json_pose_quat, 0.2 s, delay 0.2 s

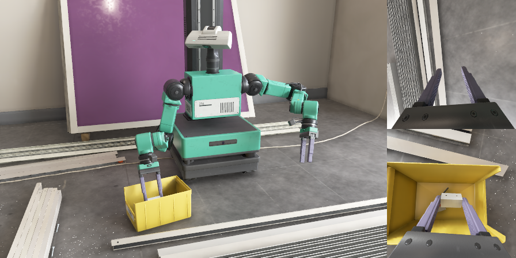R 442 -371 90, 43 6 -90, 13 -99 0, 52. L 456 295 177, 40 -26 -88, -91 0 -41, 50. Camera 1699 -517 791, -92 23 -31, 25 97 -2
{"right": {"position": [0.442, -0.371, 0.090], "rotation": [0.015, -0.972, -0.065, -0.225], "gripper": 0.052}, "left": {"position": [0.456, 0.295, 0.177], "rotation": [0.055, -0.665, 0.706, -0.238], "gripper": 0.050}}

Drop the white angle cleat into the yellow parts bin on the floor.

{"right": {"position": [0.442, -0.371, 0.070], "gripper": 0.070}}
